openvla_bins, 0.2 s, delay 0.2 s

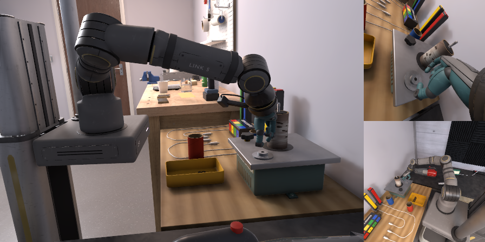R 213 61 661, 5 97 24, 64 -21 74, 20, tips 14 17 91, 14 62 92, 5 37 55. Base. Camera 365, -5 -97 -24

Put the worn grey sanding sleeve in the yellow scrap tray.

128 128 128 128 128 128 61 128 128 128 128 128 128 128 128 129 128 128 128
